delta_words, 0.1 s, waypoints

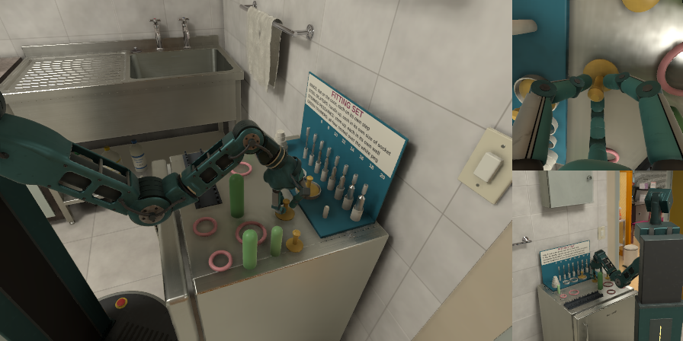R 92 548 560, 14 99 5, -99 14 2, 18, tips 0 -17 152, 15 9 152, -15 9 152. Base. Camera 588, 1 61 79, 100 -2 0

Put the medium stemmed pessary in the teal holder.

R up 1 tipaway 0 close 8t500504500i496498500m504498500 B500500500
